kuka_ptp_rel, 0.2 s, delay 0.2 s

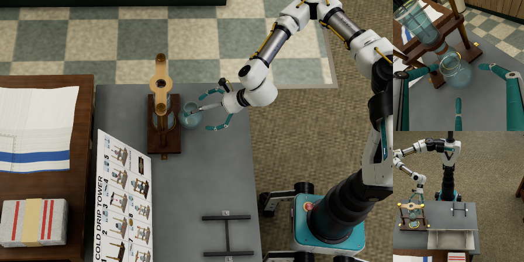R joints 76 61 -88 123 -148 68 46, 593 -221 101, 69 -3 -72, -64 -47 -60, 114, tips 0 -63 200, 55 32 200, -55 32 200. Torso joints 307. Camera 561 590 1614, 2 -44 -90, -99 -10 3

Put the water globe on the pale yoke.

PTP_REL {A1 -0.04, A2 -0.25, A3 -0.26, A4 -0.67, A5 -0.17, A6 -0.50, A7 0.01}
GRIP(114.6)
